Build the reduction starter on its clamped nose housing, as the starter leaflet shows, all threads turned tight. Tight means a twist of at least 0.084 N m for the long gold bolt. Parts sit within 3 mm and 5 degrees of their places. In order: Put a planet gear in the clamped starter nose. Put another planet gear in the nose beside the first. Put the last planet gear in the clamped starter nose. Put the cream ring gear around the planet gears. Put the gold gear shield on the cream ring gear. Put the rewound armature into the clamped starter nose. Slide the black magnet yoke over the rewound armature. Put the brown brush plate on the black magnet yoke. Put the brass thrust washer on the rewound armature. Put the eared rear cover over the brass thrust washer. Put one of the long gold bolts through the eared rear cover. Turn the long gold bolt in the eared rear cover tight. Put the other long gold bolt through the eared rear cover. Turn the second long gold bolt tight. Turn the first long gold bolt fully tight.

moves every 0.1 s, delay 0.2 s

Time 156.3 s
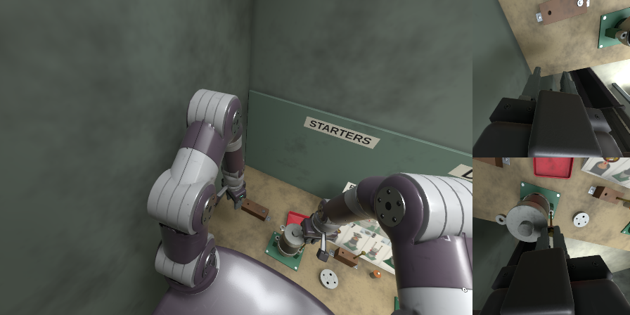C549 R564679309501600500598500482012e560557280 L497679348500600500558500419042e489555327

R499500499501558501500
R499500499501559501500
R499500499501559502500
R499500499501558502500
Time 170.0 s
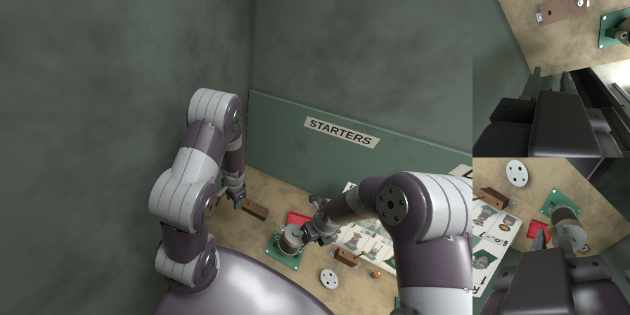C549 R564677308500600501403500475026e560556279 L497678348500600500558500419042e489555327

R522498496499482500500
R526502496499481499500
R529505496500480499500
R531507496500480499500
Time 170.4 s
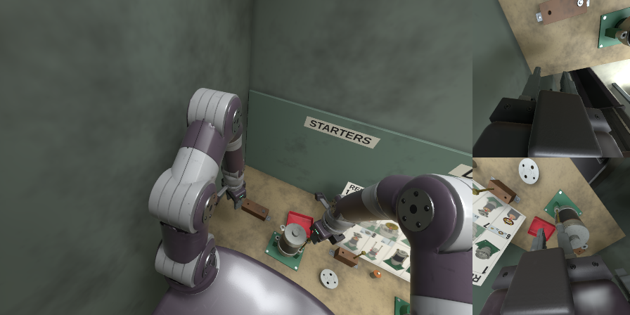C548 R571672308500600500408500460026e564553276 L497678348500600500558500419042e490555327

R531507496500480499500
R531508495500481499500
R531509496500481499500
R530510496500480499500
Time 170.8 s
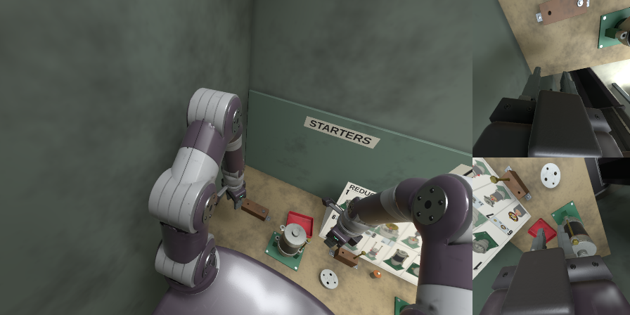C549 R583675306499600500423500436026e571555276 L497678348500600500558500419042e489555327

R529510497500480499500
R529511496500480499500
R529512496500480499500
R530513496500480499500
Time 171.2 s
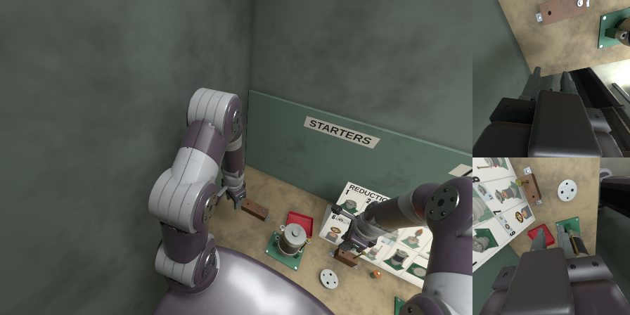C549 R595679305499600500444500417026e579559278 L497678348500600500558500419042e489555327

R530514496500481499500
R529514496500481499500
R527514496500482499500
R525514496500484499500
